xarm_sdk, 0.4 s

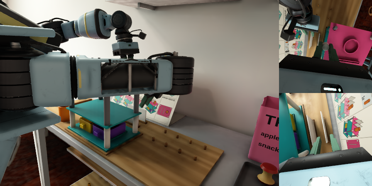R 621 -128 109, 1 49 -87, 100 -1 1, 30. L 528 -108 269, -1 -26 -97, -100 4 0, 21. Base. Camera -61 -621 417, 76 58 -29, 62 -78 5
right.set_servo_cartesian([620.7, -128.3, 108.9, 179.6, -29.4, 89.4])
right.set_gripper_position(231)
left.set_servo_cartesian([528.2, -108.2, 269.3, -179.8, -14.8, -92.3])
left.set_gripper_position(163)
base.move(0.0, 0.0, 0.0)

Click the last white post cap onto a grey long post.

right.set_servo_cartesian([620.7, -128.8, 109.7, 179.5, -29.4, 89.4])
left.set_servo_cartesian([502.9, -161.7, 273.2, -179.8, -15.3, -91.3])
left.set_gripper_position(93)
base.move(0.1, 0.0, 0.0)
